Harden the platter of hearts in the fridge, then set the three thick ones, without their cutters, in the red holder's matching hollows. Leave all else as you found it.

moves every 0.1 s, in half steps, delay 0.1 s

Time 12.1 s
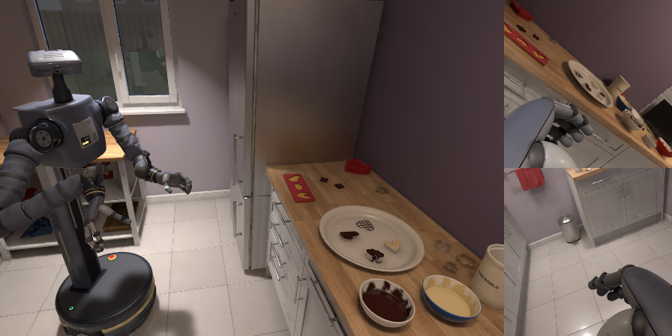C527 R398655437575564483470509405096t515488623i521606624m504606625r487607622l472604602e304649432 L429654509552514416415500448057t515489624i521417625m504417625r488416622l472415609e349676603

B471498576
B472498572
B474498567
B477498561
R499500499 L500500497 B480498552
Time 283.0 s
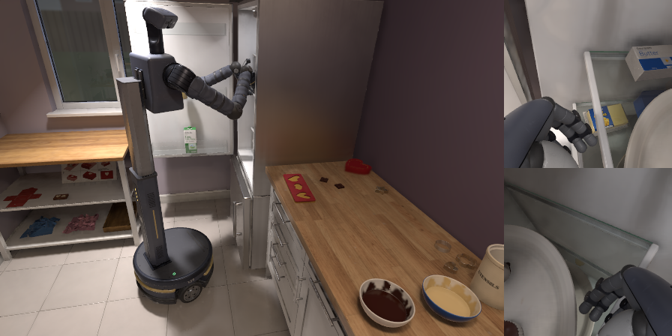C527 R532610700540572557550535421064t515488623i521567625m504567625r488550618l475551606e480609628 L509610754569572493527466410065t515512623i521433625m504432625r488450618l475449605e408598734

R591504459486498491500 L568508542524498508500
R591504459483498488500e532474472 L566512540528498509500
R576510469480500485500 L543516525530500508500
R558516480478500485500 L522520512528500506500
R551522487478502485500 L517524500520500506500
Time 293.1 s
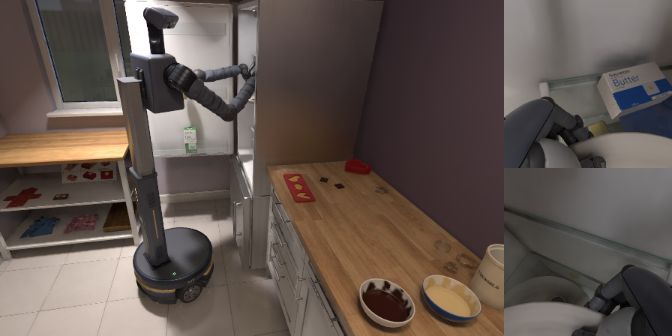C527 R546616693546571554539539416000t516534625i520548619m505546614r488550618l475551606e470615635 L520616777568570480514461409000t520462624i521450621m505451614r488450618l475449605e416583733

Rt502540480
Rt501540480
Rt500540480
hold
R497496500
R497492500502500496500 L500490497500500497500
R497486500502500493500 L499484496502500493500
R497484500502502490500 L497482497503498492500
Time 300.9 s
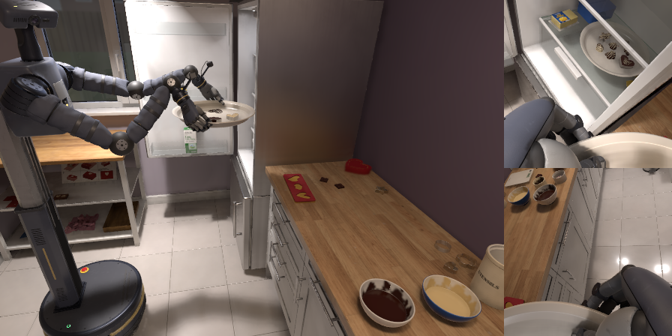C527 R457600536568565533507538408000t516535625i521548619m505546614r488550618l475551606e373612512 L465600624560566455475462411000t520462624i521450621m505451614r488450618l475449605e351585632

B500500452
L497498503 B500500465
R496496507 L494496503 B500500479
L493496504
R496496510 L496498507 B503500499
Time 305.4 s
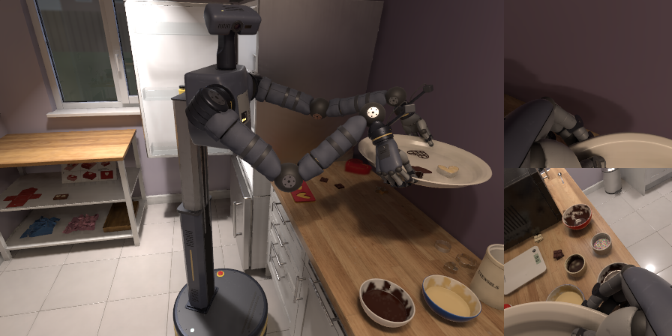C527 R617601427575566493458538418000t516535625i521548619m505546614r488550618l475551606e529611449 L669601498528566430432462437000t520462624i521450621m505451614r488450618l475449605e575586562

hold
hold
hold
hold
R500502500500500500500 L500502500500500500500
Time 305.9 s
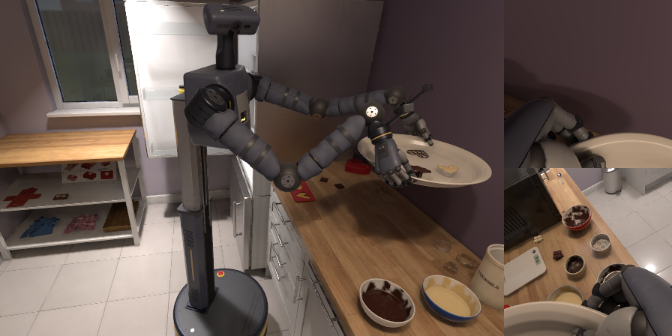C527 R616600427575565492458538418000t516535625i521548619m505546614r488550618l475551606e529611449 L668600498528566430432462437000t520462624i521450621m505451614r488450618l475449605e576586561

R497506500e500508500 L497506500e500508500
R496516501e500518500 L496514501e500518500
R496528501e503530500 L496528501e501530499
R499538501e501540501 L499540501e500540497
R500548500e499546501 L500550500e499546499
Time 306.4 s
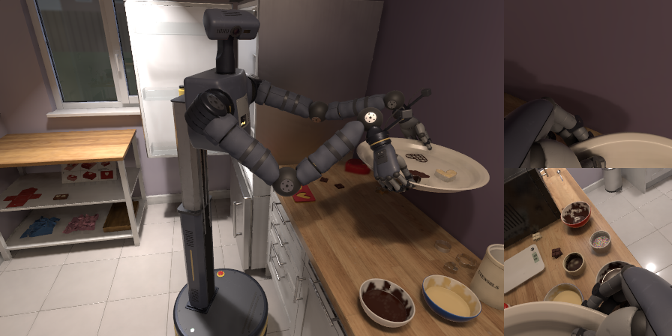C527 R615605427576565493459539418000t516535625i521548619m505546614r488550618l475551606e529615448 L668605498528566430432462438000t520462624i521450621m505451614r488450618l475449605e576590562

R500552500e499546501 L500550500e499546499
R500548503e499544501 L499546501e500546500
R497542503e501542501 L497540503e500542500
R497536503e503538500 L497536503e500540500
R499536501e503538500 L499536501e500540500
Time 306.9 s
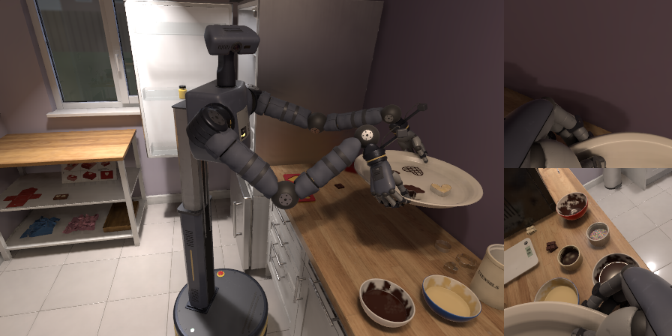C527 R616620427575565493459539418000t516535625i521548619m505546614r488550618l475551606e528630449 L668619498528566430432462438000t520462624i521450621m505451614r488450618l475449605e575604562

R500538500e503540500 L499540501e501540499
R500542500e501542501 L497542500e500542500
R497540500e500542500 L499540499e500540497
R497538500e501540499 L499536499e500540497
R497538500e503540500 L497538500e500542497
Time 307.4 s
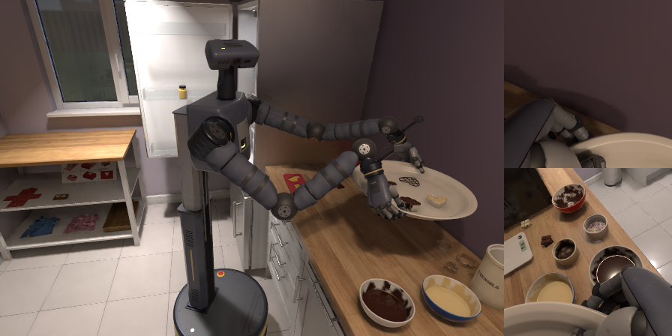C527 R616630427576565493459539418000t516535625i521548619m505546614r488550618l475551606e529639449 L669630498527566430432462438000t520462624i521450621m505451614r488450618l475449605e575613562

R497540500e501542501 L497542500e500544500
R497542500e501542501 L497542500e500542500
R499540501e500540500 L499538501e500540500
R499534501e503536500 L499532501e501536499
R499524501e507530499 L497524500e503532497
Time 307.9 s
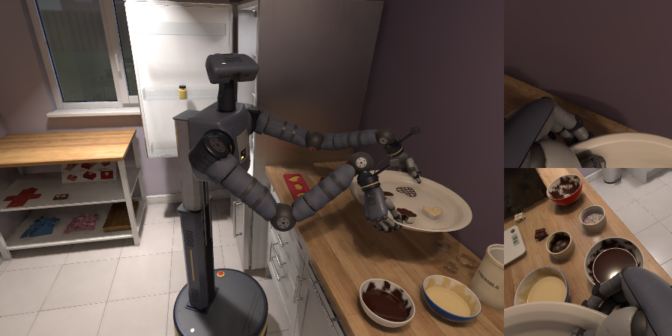C527 R616641427576565493459539418000t516535625i521548619m505546614r488550618l475551606e529651449 L668641498528565430432462438000t520462624i521450621m505451614r488450618l475449605e575625562

R497510500 L497512500e502520496
Le500506497
hold
hold
hold
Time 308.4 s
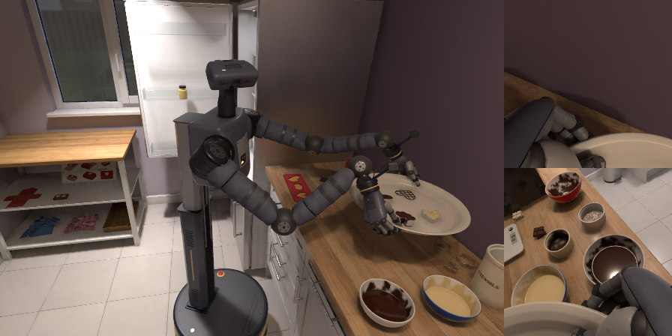C527 R616643427576565493459539418000t516535625i521548619m505546614r488550618l475551606e529655448 L668643498528565430432462438000t520462624i521450621m505451614r488450618l475449605e576629561

R499502501 L499500501
R497512503499498501500 L489508505500496500500
R491524503499496501500 L477520511500492500500
R487538504499492501500 L461536518500488500500
R486552505497488500500 L449546522500484500500
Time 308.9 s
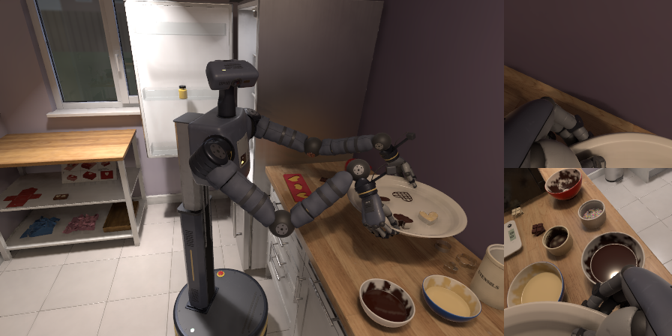C527 R614648427575566496462539416000t516535625i521548619m505546614r488550618l475551606e526659448 L664648500531565431435462435000t520462624i521450621m505451614r488450618l475449605e574635565

R483562505497484500500 L442554523500484500500
R481566507499482501500e451544486 L440556521500484500500
R481568507499482501500e448536469 L439558523501484501500
R483570508499484501500e446528452 L439558523500482500500
R483568508499484501500e447518445 L440558521500482500500e467548532
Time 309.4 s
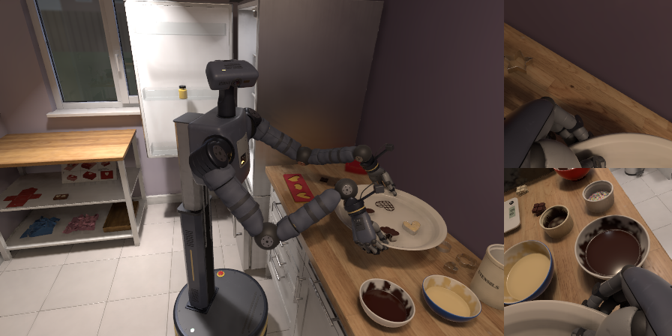C527 R610664428575566506474538411000t517535625i521549620m505546614r488550618l475551606e516668445 L651662507540566436444462426000t520462624i521450621m505451614r488450618l475449605e568649573

R484564507499486501500e451516458 L442558520500484500500
R490558507499490501500e462516481 L449558519500486500500
R494552506e473516495 L460558516500488503500
R498544504500498500500 L477554508
R500540500 L490550501500496500500
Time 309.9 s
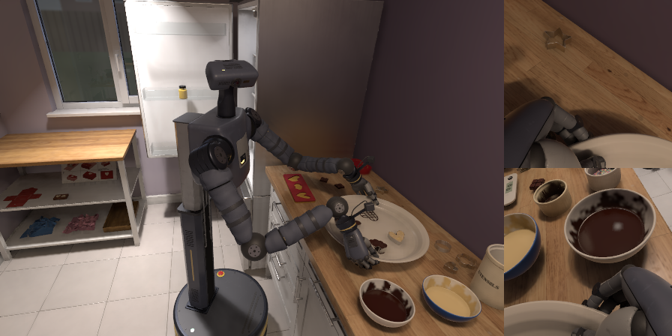C527 R607681430574566513482538409000t517535625i521549620m505547614r488550618l475551606e504673436 L639678513547566441453462420000t520462624i521450621m505451614r488450618l475449605e558662581

R500532500 L496544498
R497528500 L496538498
R499518501497502500500 L499526499
R500510500 L499518499
hold
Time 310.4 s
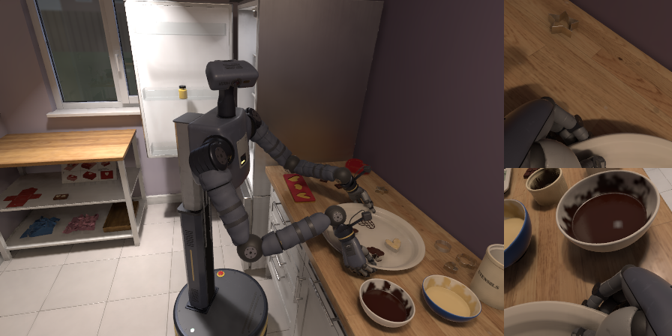C527 R607688430574566513483538409000t517535625i521549620m505547614r488550618l475551606e501675437 L638687512547566441454462420000t520462624i521450621m505451613r488450618l475449605e555665581

R500500500
L499498499
hold
Lt500478490i500497501m500502501
Lt494518501i500489501m500484507
Lt494539501i499490500m501483508
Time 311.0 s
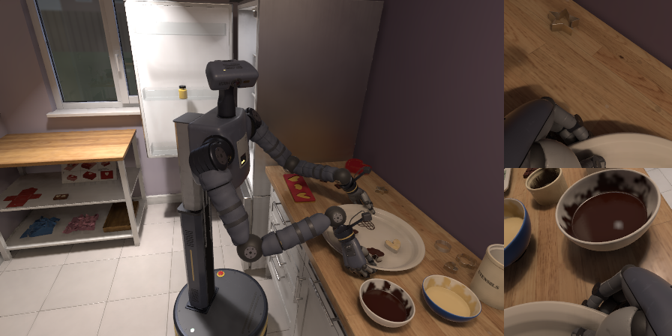C527 R608688430574566513483538409000t517535625i521549619m505546614r488550618l475551606e501675437 L638688512547566441454462420000t520461623i521447622m505449615r488450618l475449605e555665581

Lt498554499i498490499m502483506
Lt501539498i498490498m501486502
Li499488499m500495500
Lt501503500i501491501m499500499r501501500
Li502500502m499504499r501502499
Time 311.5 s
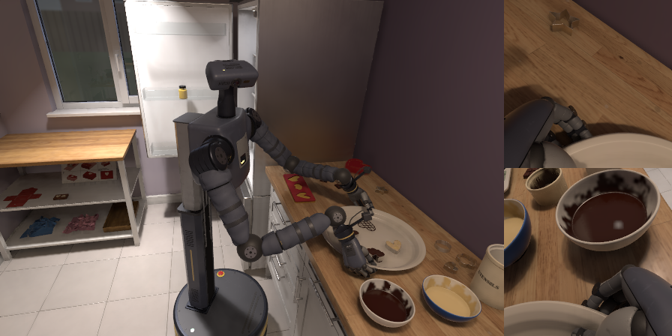C527 R608688430574566513483538409000t517535625i521549619m505546614r488550618l475551606e501675437 L638688512548566442454462420070t517513623i519428621m506428622r488449619l475449605e555665581

L500502500i502505502r501503499
Lr500503498
Lt500499500
hold
Li500501500r499501499
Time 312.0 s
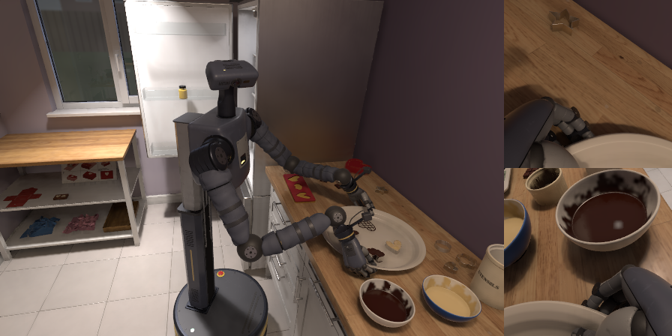C527 R608688430574566513482537409000t517535625i521549619m505546614r488550618l475551606e501675437 L638688512548566442454462420064t517510624i521432623m505431621r488451618l475449605e555665581

Lr499501500
Lr499500501
L499498501r500499501
L499498501r501499501
Lr503499500
Lr501500500
hold
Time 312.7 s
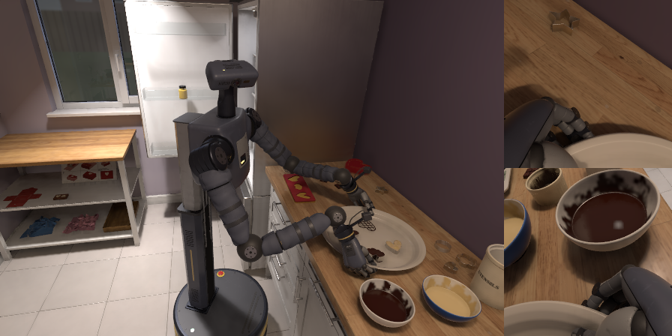C527 R608688430574566513482537409000t517535625i521549619m505546614r488550618l475551606e501675437 L638688512548566442454462420063t517510624i521432623m505431621r489449619l475449605e555665581

hold
Rt499500498i501515503m499518509
Rt499468500i500514503m500519511
Rt503455499i499513501m500520510
R499500501500500500500t503454499i498514501m500519505 Lt499501500i500500501m500501502
R499500501t500472496i500515501m499508500r500500501 Lt498502500i500500502m499501503
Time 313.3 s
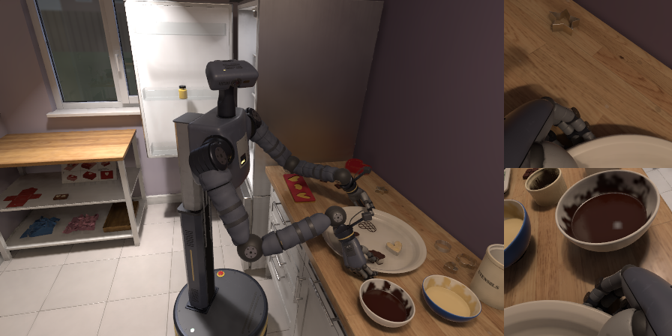C527 R608688430574566512482537409046t518503626i521563622m505566624r488550618l475551606e501675437 L638688512548566442454462420063t517510624i521432623m505431621r488450619l475449605e555665581

R500500503t497489497i502507501m499501498 L499500501m499501504
Ri502498501m500496498 Lm499501502
Rt498501500i501494500r500499499
Rr501498498
Rm500499500r501498498
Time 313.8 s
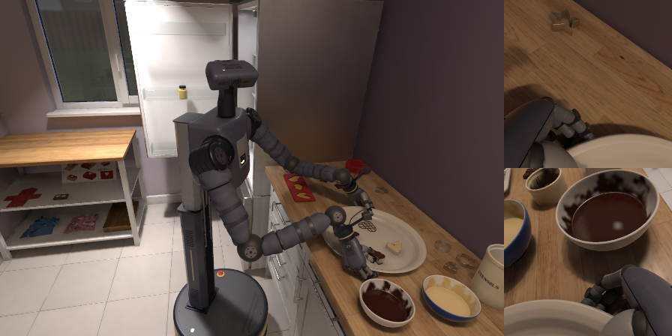C527 R608688430574566512482537409068t515486622i522569623m504569623r488550619l475551606e501675438 L638688512548566442454462420065t515512623i521432625m504433625r488450619l475449605e555665581

Rr501498498
hold
Rr499499499 L500498503
R489498497501500504500r499499500 L496498510501500504500
R477498494504500510500r498499501 L487498518503500509500
R463496494504500510500r499500502 L475496524504500510500e500496523
R453492498503500509500i500499501m500499501r500501501 L465492528504500510500
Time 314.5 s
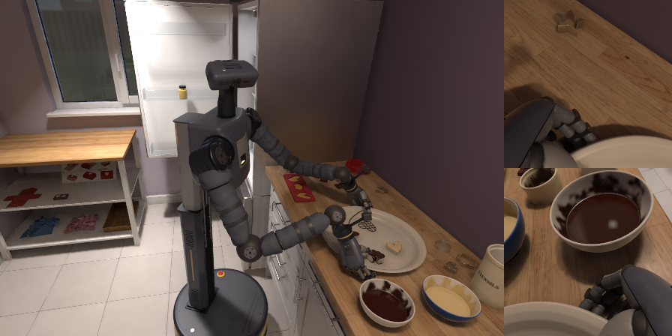C527 R603688429571569514480538410067t515487622i522569623m504568623r487549618l475551606e500675436 L635688516545569443456462419065t515512623i521432625m504433625r488450619l475449605e555665584

R446482505t500501501i499499502m500499502r501501500 L454482530
R445466512e473506487 L450466529
R459436512e496494484 L461436520
R477410508e524482488 L477410511
R487402504501500501500e541474491 L489402505
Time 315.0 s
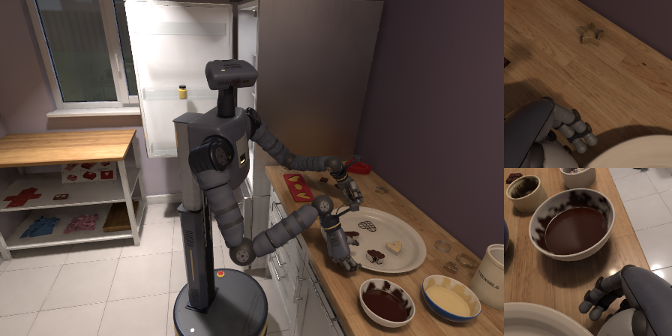C527 R591675431570570514480538410065t515488623i521568625m504567625r488550618l475551606e497675433 L625674522543571444457461419065t515512623i521432625m504433625r488450619l475449605e554664590

R491410503e545474492 L491410503
R493430504e537478495 L493430501
R496452504e524484496 L494452500
R497476503 L497476500
hold
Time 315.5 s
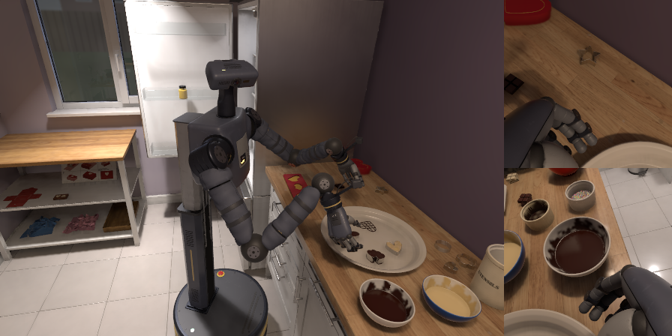C527 R589659432569571514479539410065t515488623i521568625m504567625r488550618l475551606e505670432 L623658523543571444457461419065t515512623i521432625m504433625r488450619l475449605e560658588

L500500500
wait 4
R501500501
hold
hold
hold
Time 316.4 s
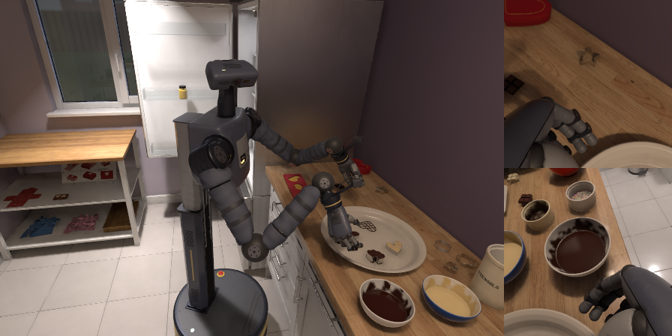C527 R590659432569571515479539410065t515488623i521568625m504567625r488550618l475551606e505670432 L623658523543571444457461419065t515512623i521432625m504433625r488450619l475449605e560658588

R492500489497502500500 L497500497499502496500t500487501i500485500m500484500r499467503l497465504
R481500474494504500500 L494500494499502490500t500484501
R468498455492508497500 L489500491500502483500t500485501l499472501
R460498441489510497500 L485498487499502476500t500488500m500496500
R456498428487512498500e453500459 L481498483498502472500t500496500i500502500m500501500
R455498418484514498500e451496455 L479496481498502469500t500486500i499508500m500505500
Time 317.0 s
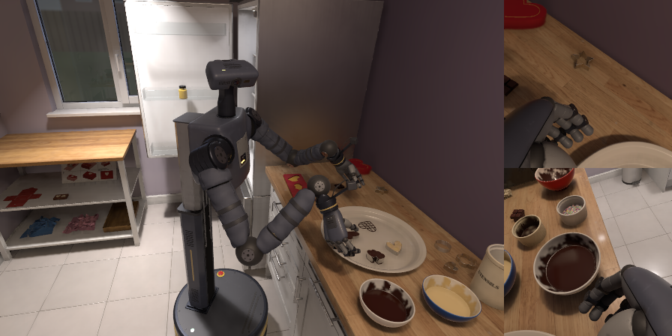C527 R584659423570571507475533409065t515488623i521568625m504567625r488550618l475551606e499671428 L622658521550565443451466419062t516494625i521418625m504417625r487417622l473415609e557661590

R458498413483516497500e450494457 L478494480496504467500t499497500i500499500m500500501
R459496411484516498500 L478492477496504467500m500498500
R459494411484514498500 L481492474498502466500m500497500e487510507
R455494416483514500500 L481490471498502466500t500502500
R441494427484514498500 L471488475499504467500
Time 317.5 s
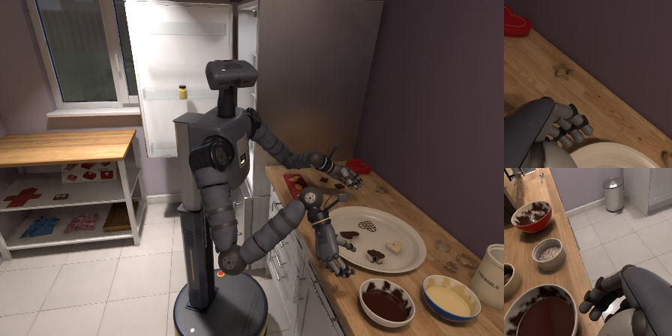C527 R573658400571569487464521409065t515488623i521568625m504567625r488550618l475551606e486669417 L617656515565546440441481421056t515488625i521417625m504417625r487417622l473415609e553665593

R429494438484514498500e427494473 L459488481498504469500
R426492455486514497500e426492477 L452486491496504470500
R430492467489510497500 L449488496498504474500
R448496481492508500500 L460490502498502480500
R465498487494506500500 L472496502499500487500
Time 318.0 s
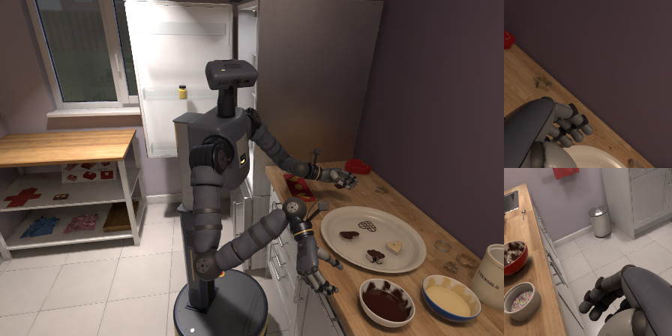C527 R555656384570565471454511412065t515488623i521568625m504567625r488550618l475551606e467667411 L606652510573526437435497424057t515489625i521417625m504417625r487417622l473415609e548668595

R485500493 L487498501
R496500496 L497500500499500499500
hold
hold
hold
